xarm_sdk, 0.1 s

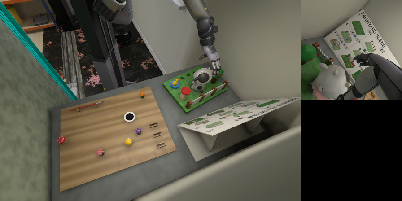R 579 -244 205, 1 1 -100, 65 -76 -1, 81, tips 13 -21 98, 18 99 98, 3 100 99, -10 100 97. Base. Camera 387 -808 702, -9 53 -84, 98 19 1
arm.set_servo_cartesian([579.0, -243.8, 205.1, -179.6, -0.7, 40.6])
arm.set_gripper_position(850)
arm.move_thumb(13.0, -20.9, 97.8)
arm.move_index(17.7, 99.3, 98.3)
arm.move_middle(3.4, 99.7, 99.3)
arm.move_ring(-10.4, 100.1, 96.6)
base.move(0.0, 0.0, 0.0)

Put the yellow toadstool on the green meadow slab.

arm.set_servo_cartesian([578.5, -244.1, 215.5, -179.4, -0.6, 40.6])
arm.move_thumb(13.0, -21.1, 97.7)
arm.move_index(17.4, 99.4, 97.7)
arm.move_middle(3.5, 99.7, 99.2)
arm.move_ring(-10.4, 99.9, 96.7)
base.move(0.1, 0.1, 0.0)
